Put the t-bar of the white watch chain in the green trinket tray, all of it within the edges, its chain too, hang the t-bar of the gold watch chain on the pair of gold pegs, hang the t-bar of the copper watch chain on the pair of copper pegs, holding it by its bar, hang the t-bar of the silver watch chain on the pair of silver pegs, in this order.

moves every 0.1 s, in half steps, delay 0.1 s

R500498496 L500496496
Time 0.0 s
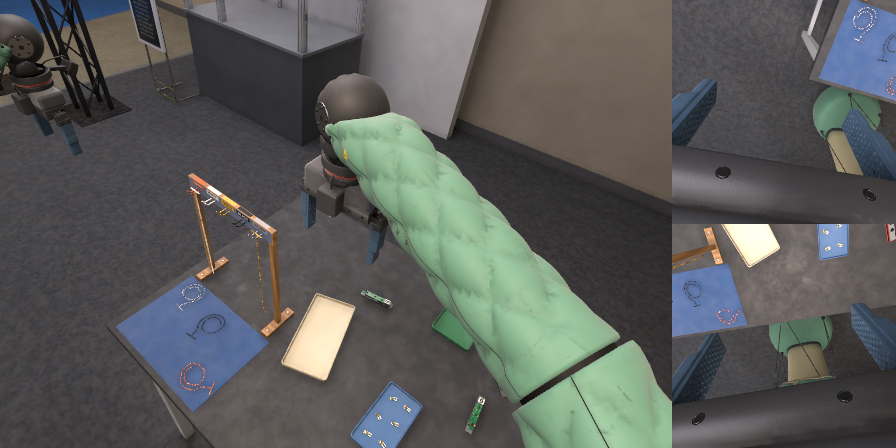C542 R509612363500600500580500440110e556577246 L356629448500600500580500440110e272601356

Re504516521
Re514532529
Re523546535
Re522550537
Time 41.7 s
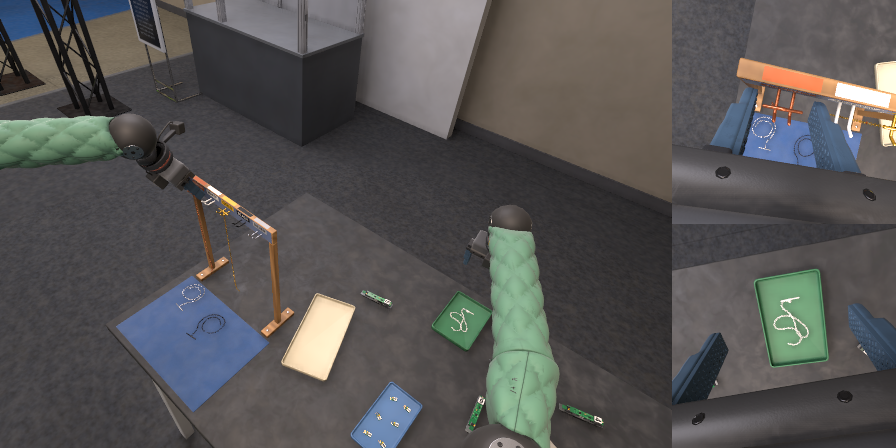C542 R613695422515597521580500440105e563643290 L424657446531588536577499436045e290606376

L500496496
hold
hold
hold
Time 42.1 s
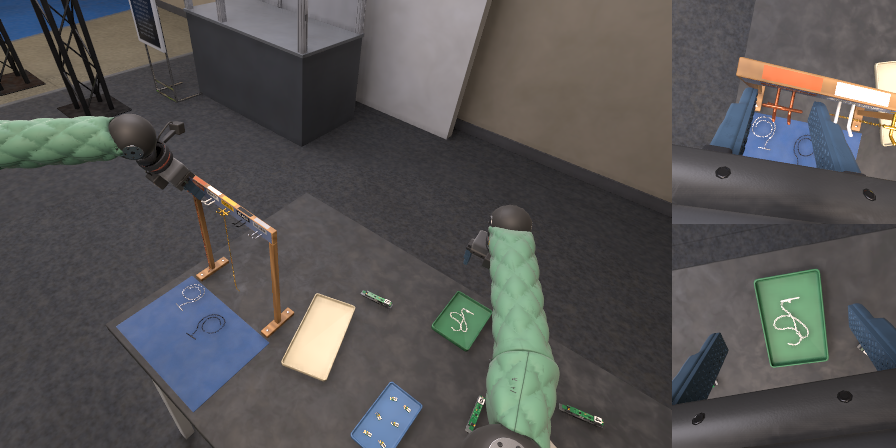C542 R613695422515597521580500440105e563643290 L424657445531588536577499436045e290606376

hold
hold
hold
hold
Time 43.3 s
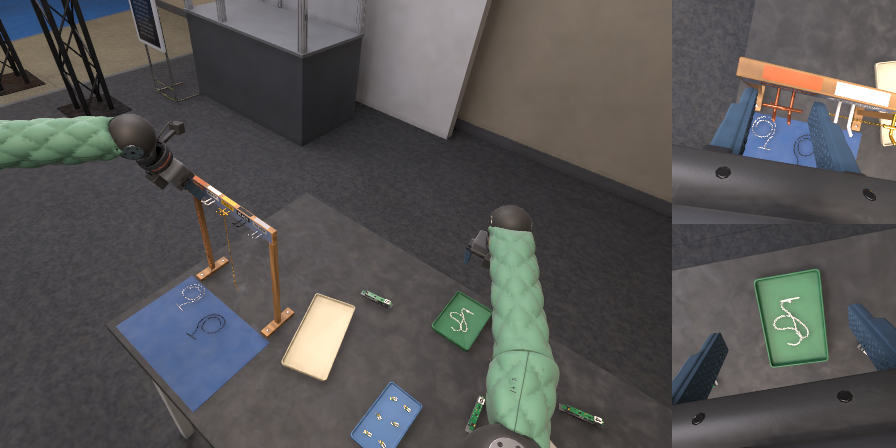C542 R613695422515597521580500440105e563643290 L424656445531588536577499436045e289606375

L475454466499500502500e490504494
L458468444496500505500
L445496428493502508497
L439526426490502509500
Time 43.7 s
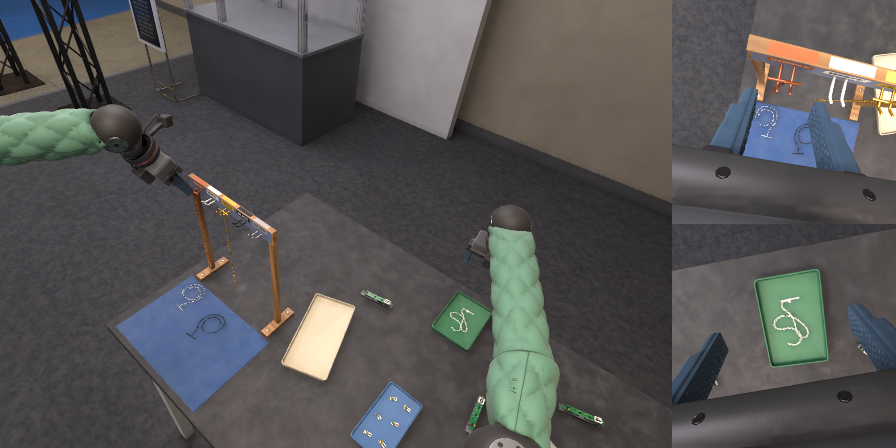C542 R613695422515597521580500440105e563644290 L416651435528590534576500436045e281610371

L444550430489500511500
L458572444488500513500
L472590456486502514500e495530511
L485598472487502512500e511522520
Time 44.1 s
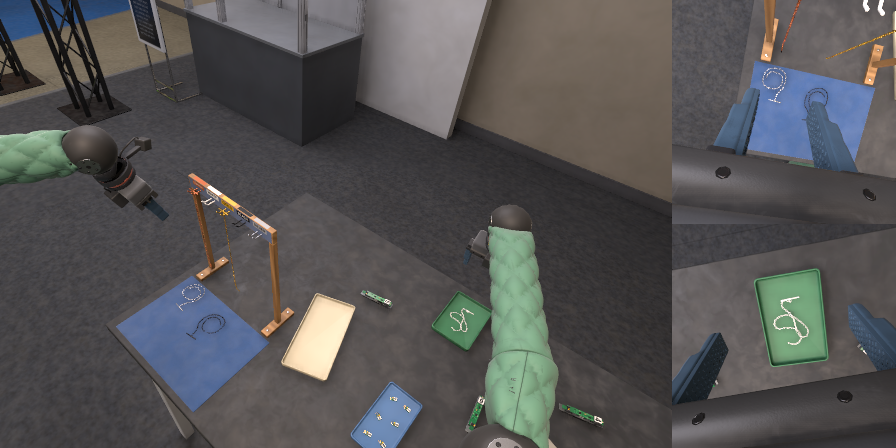C542 R613695422516597521580500440105e562644290 L407662424522594527576501435042e274620370

L493604484487502512500e523508524
L497604490487502512500e533494526
L498604488487502512500e538490528
L498604488489500511500e541494532
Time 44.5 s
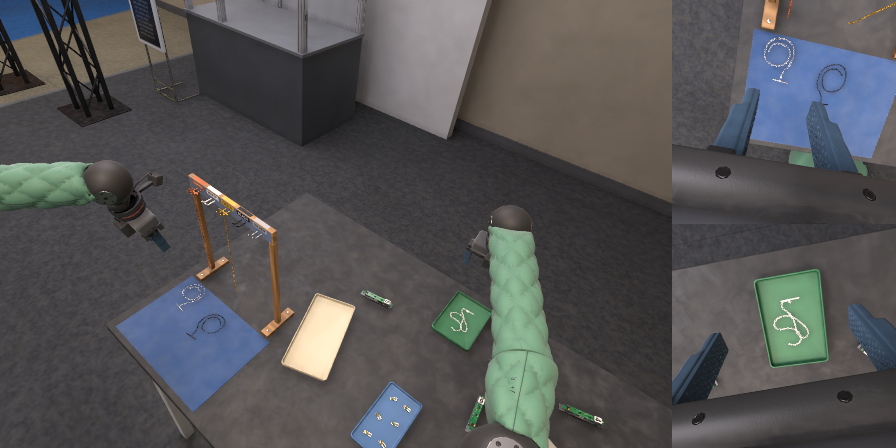C542 R613695422515597521580500440105e562644290 L406685421515597517575500434042e277622373

L499602491489500511500e547490534
L499602491487502510500e552490536
L499604491487502510500e555494540
L499596493489502511500
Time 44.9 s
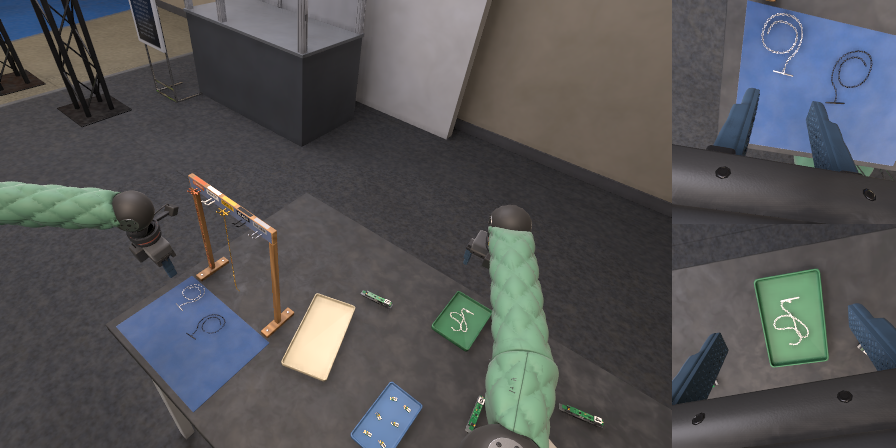C542 R613695422516597521580500440105e562644290 L405708420507599508575500433042e285622379

L499584493490502509500
L499570493493500508500
L499550493494500504500
L500528496497500503500
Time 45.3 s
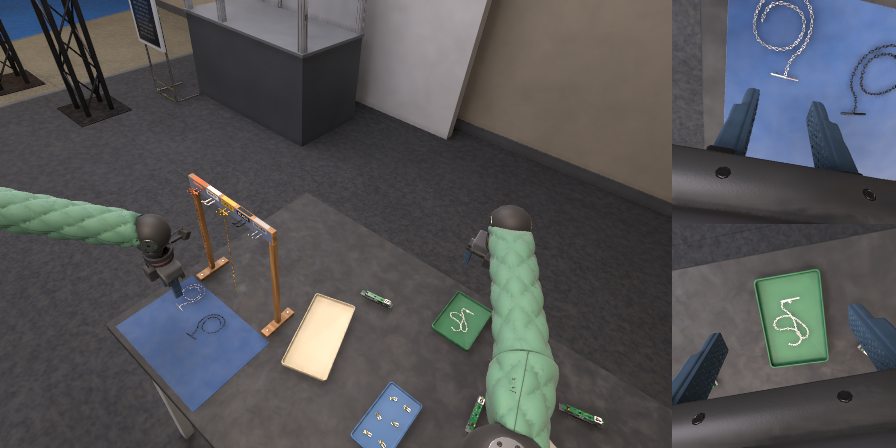C542 R613695423515597521580500440105e563643290 L405725419501600502574501433042e292621384

L499514497
hold
hold
hold
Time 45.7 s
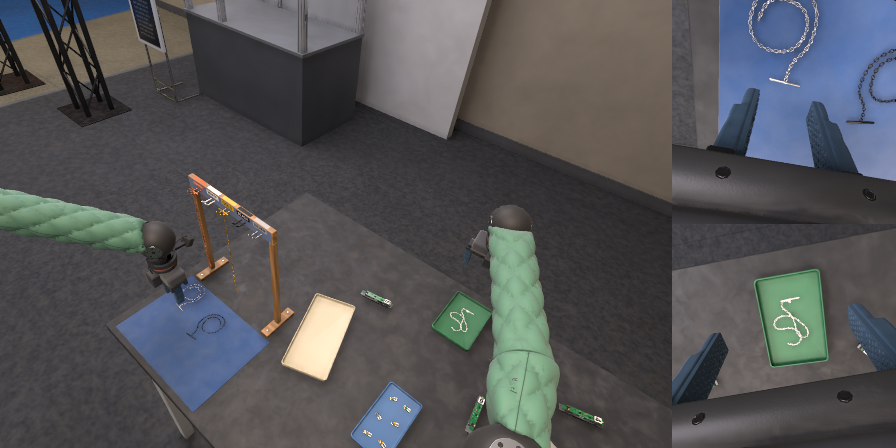C542 R613695422516597521580500440105e563643290 L405728419500600500574500433042e294621385

hold
L499502497
L499510497
L500524496
L502536496
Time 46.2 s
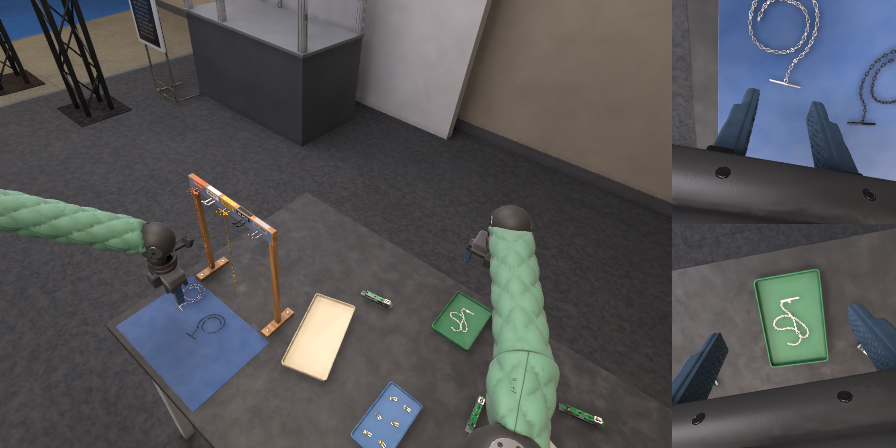C542 R613695422515597521580500440105e563644290 L405730419500600500574500433042e295622386

L501544498500502500500
L501540498e532512522
L500530496e525514519
L499516497
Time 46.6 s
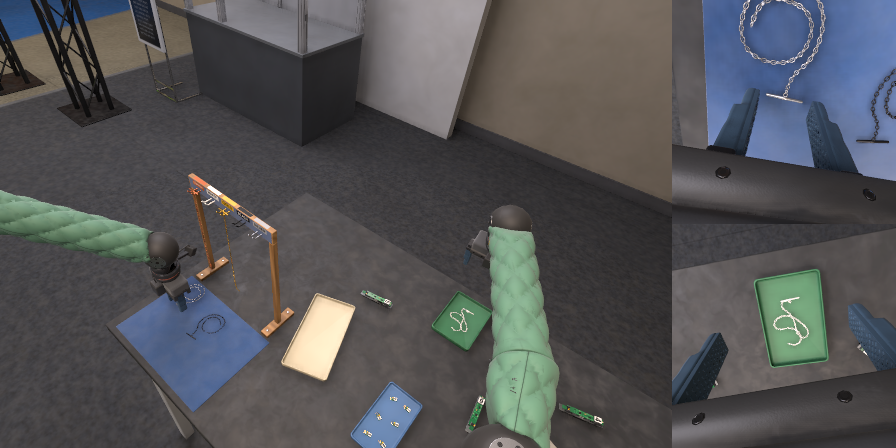C542 R613695422515597521580500440105e563644290 L405740419500600500573500432042e297624388

L499506497500500500500
L499502497
hold
L501500498500500500487
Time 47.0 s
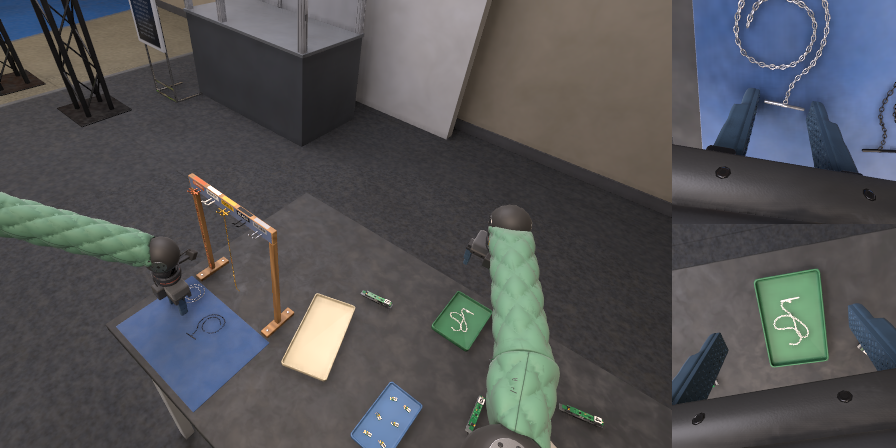C542 R613695422516597521580500440105e563643290 L405741419500600500573500432042e298625389

hold
hold
hold
L499500497
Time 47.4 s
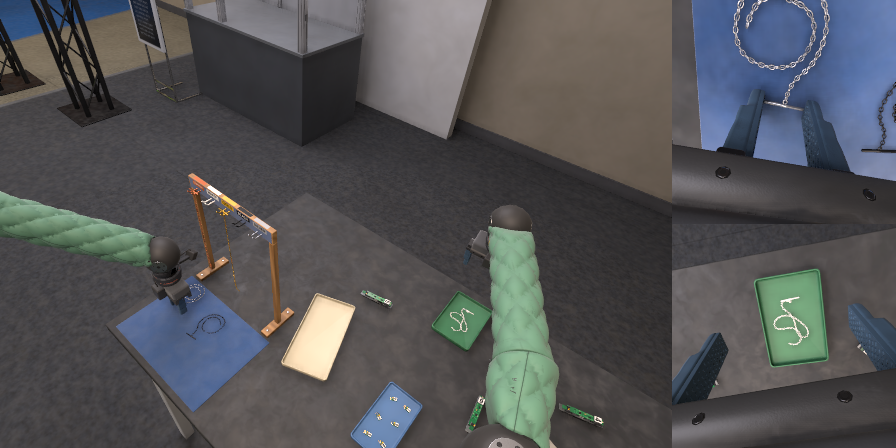C542 R613695422515597521580500440105e562644290 L405741419500600500573500432034e298625389

hold
L499500497500500500494
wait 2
L499494497
L499488497
L501470498
L501450498
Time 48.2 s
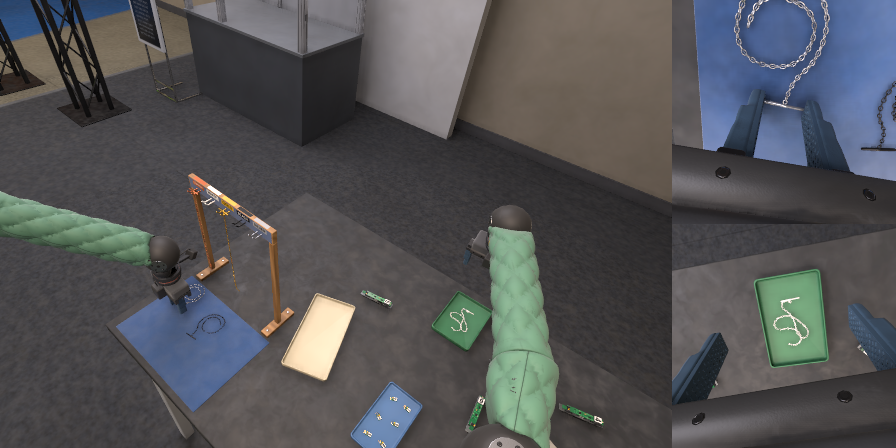C542 R613695423515597521580500440105e563644290 L405738419500600500573500432034e297624388

L502428501503500499500
L500412504505498498500
L501402507506498496500
L503396510507500494500e477490482
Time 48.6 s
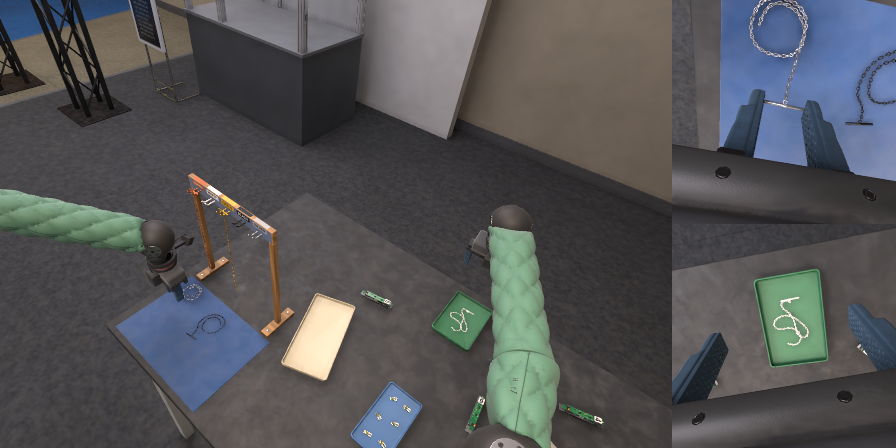C542 R613695422515597521580500440105e563643290 L406723420502600503574500433034e291621383

L503392510509500493500
L501388509510498491500
L502388505509498493500
L501392503509498493500
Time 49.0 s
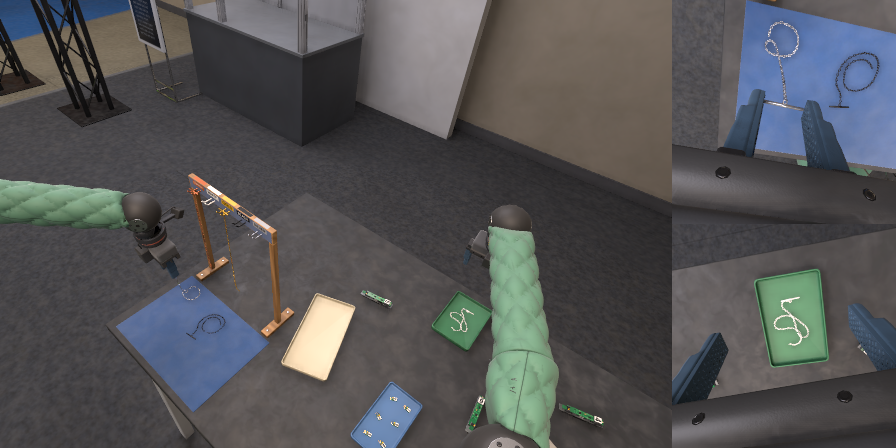C542 R613695422516597521580500440105e563644290 L406698423508599510574501433034e284620377

L502392501509500493500e490486487
L502392501509500493500e492486488
L505390498509498493500e499480491
L511392494507498492500e506470491
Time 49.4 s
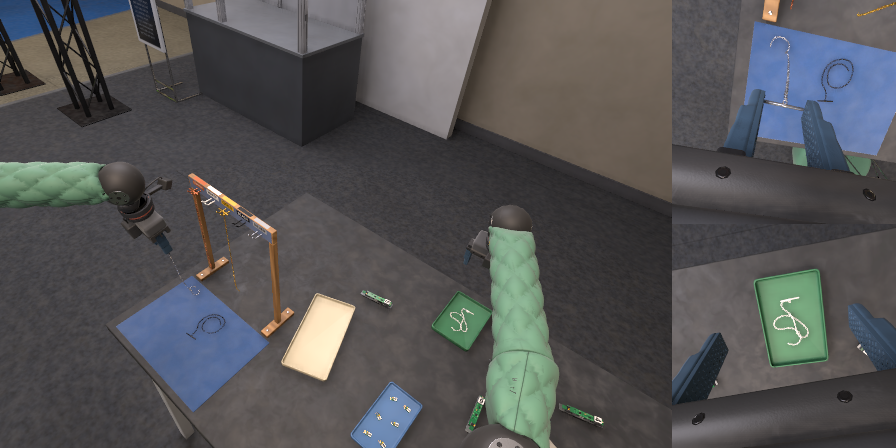C542 R613695422515597521580500440105e562644290 L407678423513598516575501434034e279618373

L528398485507498492500
L548406478510500491500
L568424469510500491500
L584444463510500491500
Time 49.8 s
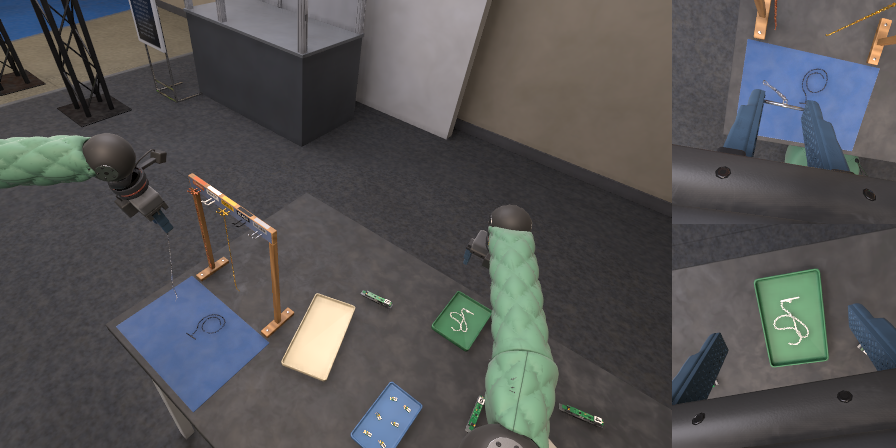C542 R613695422515597521580500440105e562644290 L418658419519595523576501434034e283607371

L594468460509498493500
L597480457510498491500e583436519
L595488458508500490500e582448520
L592490460508500490500e583450519
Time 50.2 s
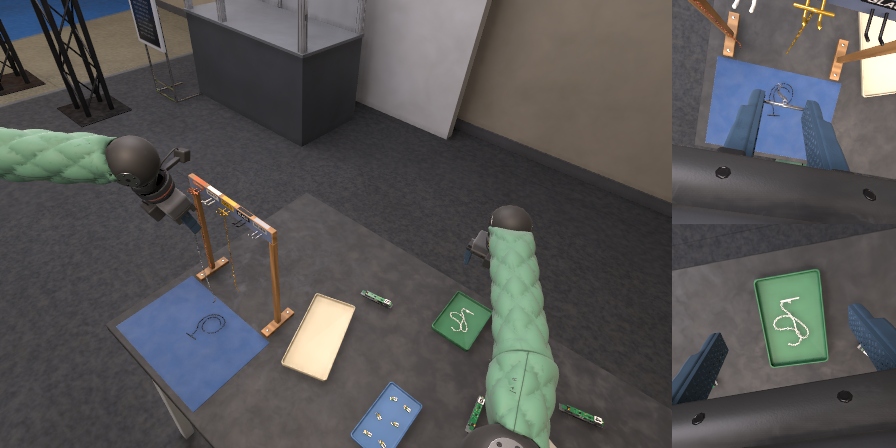C542 R613695422515597521580500440105e562644290 L435655412523593529576501435034e298593373

L587490460508500490500
L577490464507500492500
L564490470507500494500
L554492474504500495500
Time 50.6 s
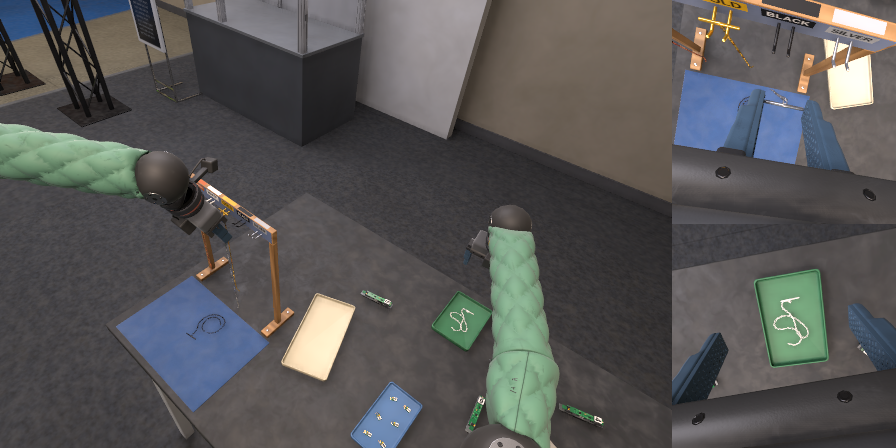C542 R613695422515597521580500440105e562643290 L453653405528590534577501436034e312583374

L542492481504500495500
L530494484
L518494488502500496500
L512496492
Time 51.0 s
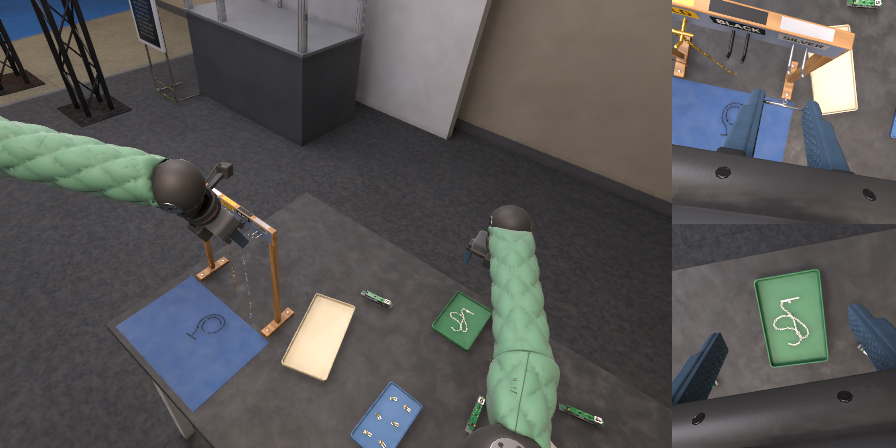C542 R613695422515597521580500440105e562643290 L459653402530589536577500436034e318579373

hold
hold
hold
L503496499
